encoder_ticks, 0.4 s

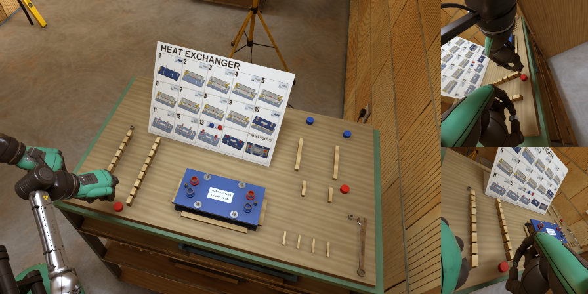R joints 92 38 -75 119 54 -94 75, 486 -51 105, 1 -1 -100, 100 0 1, 2, tips 17 34 106, 18 57 108, 7 45 63, -10 43 56, -22 42 51. L joints 90 51 -72 136 64 -80 54, 400 52 105, 0 0 -100, -87 50 0, 3, tips 18 -34 106, 19 -57 108, 7 -45 63, -10 -43 55, -22 -42 50. Torso joints 218. Base. Camera 473 -555 907, 37 46 -81, 81 -59 4
3097,2482,1191,3407,2659,980,2903,2,17,34,106,18,57,108,7,45,63,-10,43,56,-22,42,51,3072,2633,1228,3600,2777,1141,2665,3,18,-34,106,19,-57,108,7,-45,63,-10,-43,55,-22,-42,50,218,0,0,2048

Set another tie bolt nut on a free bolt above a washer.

3096,2482,1191,3405,2659,982,2901,0,17,38,104,19,50,103,7,45,62,-10,43,55,-21,42,51,3072,2631,1227,3597,2777,1141,2664,0,18,-38,104,20,-50,103,7,-45,63,-10,-43,55,-21,-41,51,218,40,-95,2119
